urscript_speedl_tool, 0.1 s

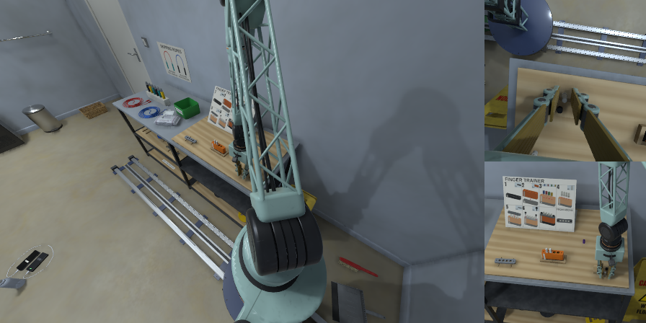R -1 805 601, 0 100 0, -80 0 60, 28. Base. Camera 860, 0 75 66, 100 0 0

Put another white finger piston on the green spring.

speedl(in_tool([0.000, 0.000, 0.000, 0.00, 0.00, 0.00]), a=5)
rq_move(255)
set_base([0.000, 0.000, 0.00])
